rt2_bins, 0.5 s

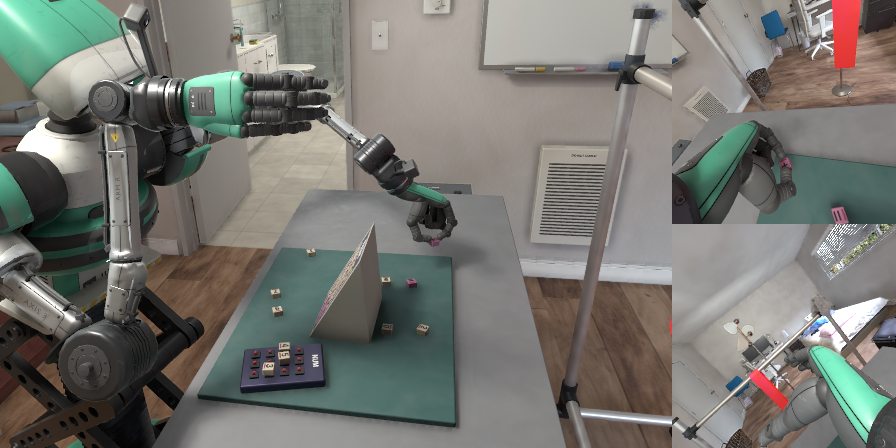R 498 8 440, 55 83 -13, 84 -53 15, 96, tips 15 -12 123, 21 106 124, 4 106 125, -13 107 122, -28 104 102. L 604 348 71, 17 -17 -97, -67 -74 1, 5, tips 18 -32 107, 18 -60 108, 6 -43 67, -10 -40 59, -21 -39 54. Camera 837 -592 575, -39 81 -43, 91 42 -4

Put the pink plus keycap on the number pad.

0 128 128 128 128 128 128 0 128 128 128 128 128 128 128 128 128 128 128 128 128 128 128 127 124 198 128 127 55 255 128 128 128 128 128 128 128 127 127 128 127 127 128 127 127
